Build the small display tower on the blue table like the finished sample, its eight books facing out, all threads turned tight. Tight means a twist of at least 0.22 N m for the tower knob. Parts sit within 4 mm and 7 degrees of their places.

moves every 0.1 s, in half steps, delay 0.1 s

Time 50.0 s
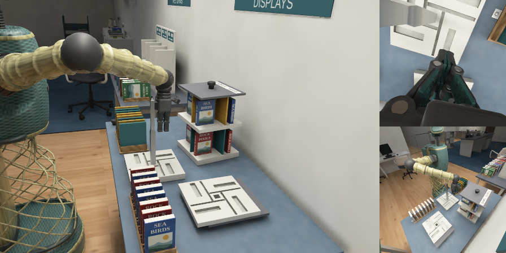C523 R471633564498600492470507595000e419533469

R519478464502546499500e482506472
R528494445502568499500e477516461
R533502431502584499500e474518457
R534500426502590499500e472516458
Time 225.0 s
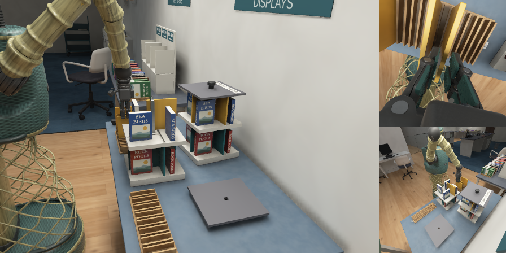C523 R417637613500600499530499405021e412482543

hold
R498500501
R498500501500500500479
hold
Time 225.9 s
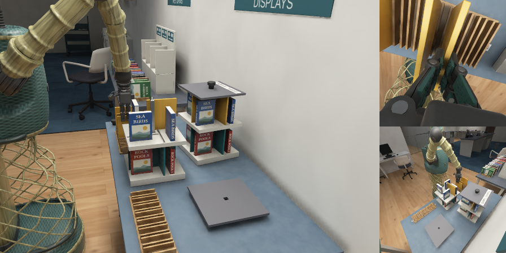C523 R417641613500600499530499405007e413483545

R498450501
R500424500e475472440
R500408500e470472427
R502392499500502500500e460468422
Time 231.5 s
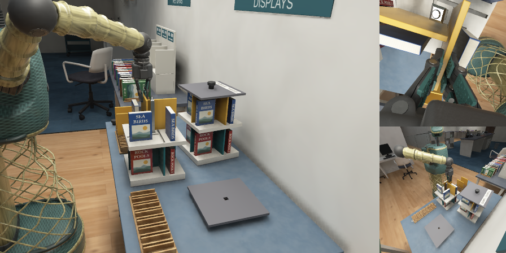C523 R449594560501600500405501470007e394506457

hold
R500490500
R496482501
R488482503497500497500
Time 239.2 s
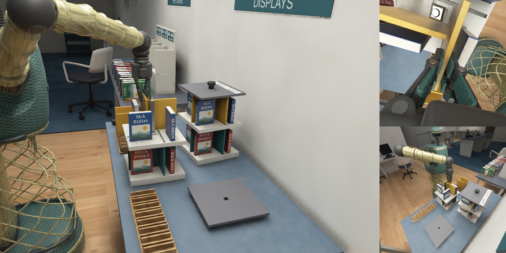C523 R449593560501600500405501469007e393505458

R480494501496500493500
R482496501496500495500
R490496501497500497500
hold
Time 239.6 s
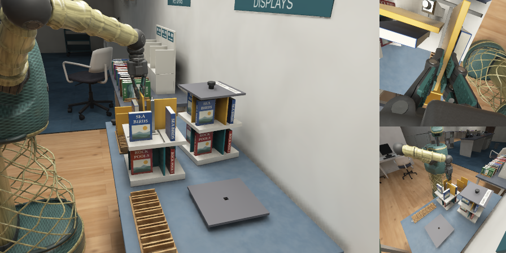C523 R445591560505600498405504469007e390502457

hold
hold
hold
R501502502501500498500
R502506501501500496500
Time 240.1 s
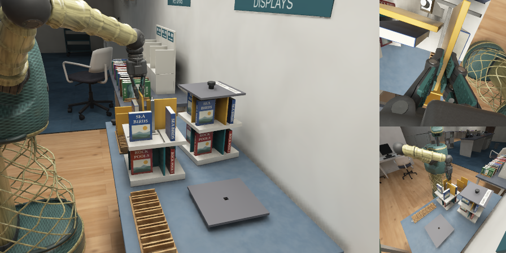C523 R445591560506600497405504469007e390502458

R504508501501500496500
R506508500501500496500
R504508501500500494500e502512491
R502508499501500496500e502510493
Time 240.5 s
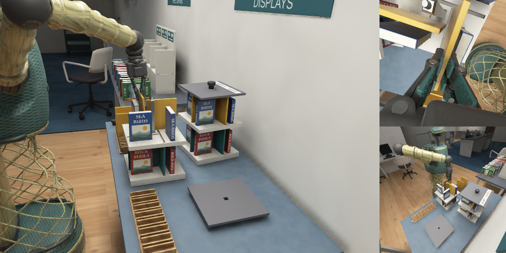C523 R446593560509600498405508469007e390502457

R500506500
R497504503
R491502505
R491500505
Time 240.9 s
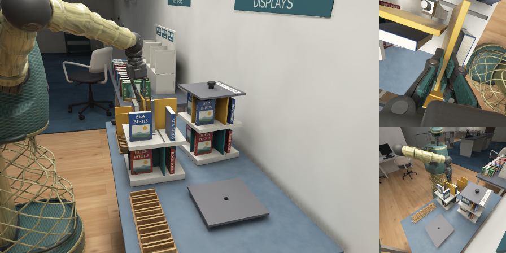C523 R446595560510599498405509469007e390504456

R499500502501500504500
R506500500502500508500
R511502501503500510500
R511502501502500508500
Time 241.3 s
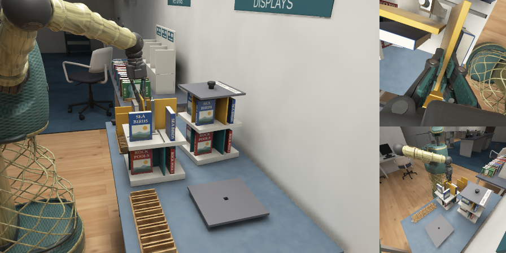C523 R446595560508600498405507469007e391503457

R511500501502500508500
R508500500502500506500
R506504500503500503500
R504508499502500501500
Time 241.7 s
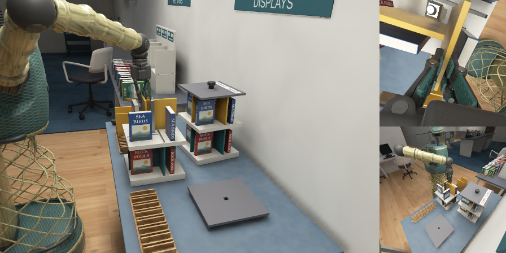C523 R448595560502600499405502470007e393504458

R502510499
R502508499
hold
R500502500498500501510
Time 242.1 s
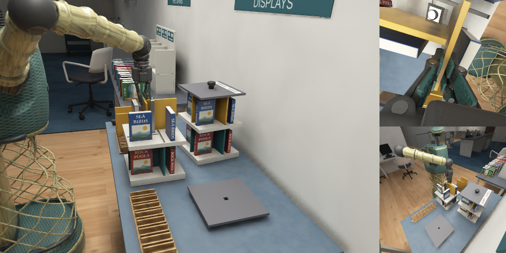C523 R449597560501600501405501470007e393506458

R500502500498500501506
hold
hold
hold
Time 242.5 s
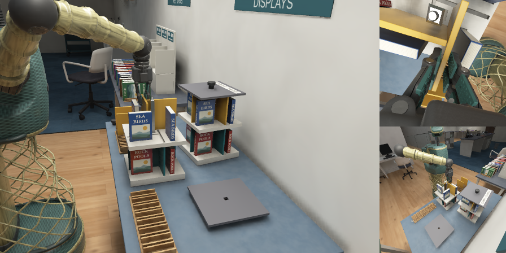C523 R449598560501600500405501470014e394505458

hold
hold
hold
R498478501e494502493
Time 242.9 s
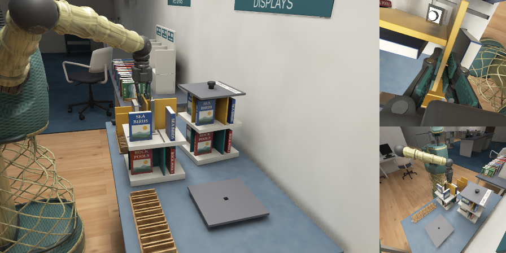C523 R449598560501600500405501470014e394505458

R499454502e488496493
R494436508500494500500e485484498
R489434520500486500507e489478507
R477460544500470500500e504478524
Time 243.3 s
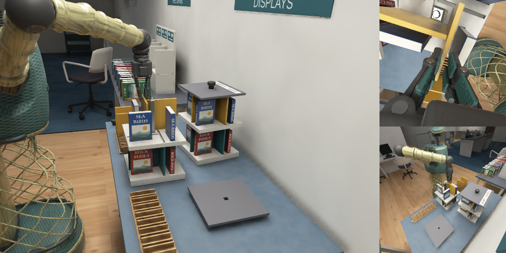C523 R449589560501600500405501468014e392504457

R462494566500454500500e523480539
R455522585500440500500e540484553
R451536592500434500500e549486565
R447544593501432502500e551490571
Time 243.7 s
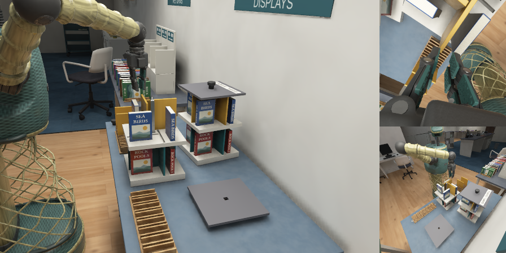C523 R442586573501600500420501440021e396499465

R445544596501432502500e554494576
R445546594500432500500e556498582
R447546593500432500500e555500587
R447546595502432501500e553504593
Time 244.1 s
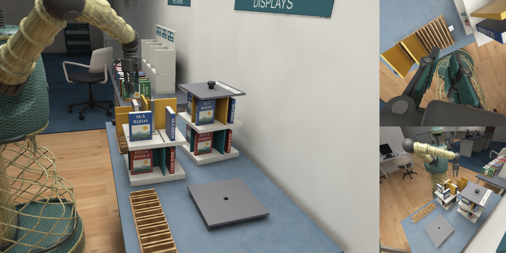C523 R430596593500600499460499408021e407497483

R449550593502434501500e551508596
R454564583500440500500e553518595
R460578573500446500500
R470592556502460501500
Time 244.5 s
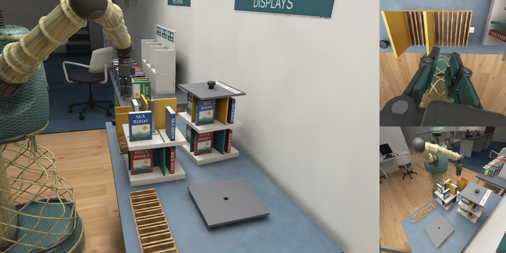C523 R420607613500600499508499400021e419498504

R479598537502474501500e543542567
R488582518502486499500e534540542
R497558505
R500530500
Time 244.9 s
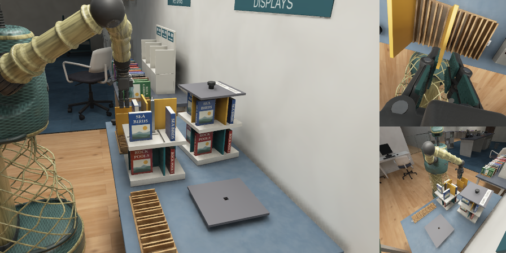C523 R415626622500600499530499404021e428505520

hold
hold
hold
hold
R498506501
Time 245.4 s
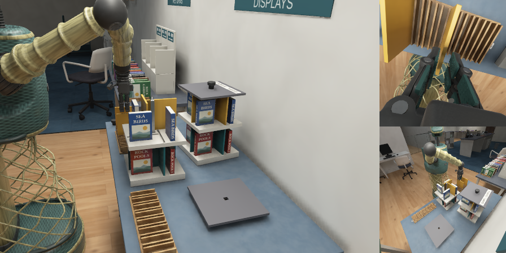C523 R415630622500600499530499405021e429507522

R497514503498500501500
R499524502
R501532502
R500538500e514522513
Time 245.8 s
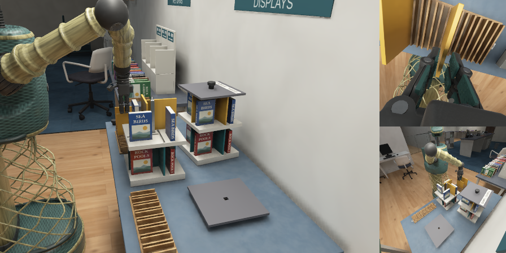C523 R414633622500600499530499405021e430508524

R500540500e514524513
R498526501e508514508
R498508501
hold
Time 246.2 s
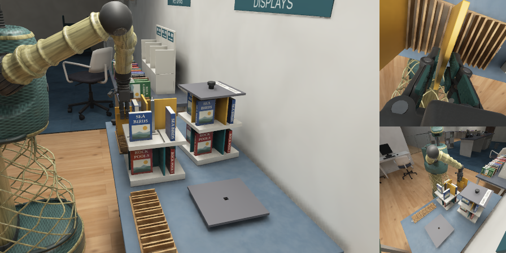C523 R415641622500600499530499405021e432512527

R500500500500500500479
hold
R500500500
hold
